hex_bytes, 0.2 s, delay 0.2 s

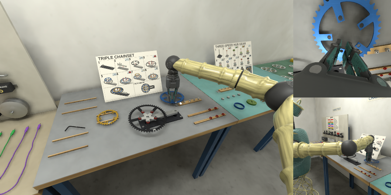R 168 501 679, 8 99 -10, 99 -9 -11, 15. Base. Camera 1385, 0 59 81, 100 0 0

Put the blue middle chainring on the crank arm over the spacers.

7AF8046B98688727E2FFF800800800
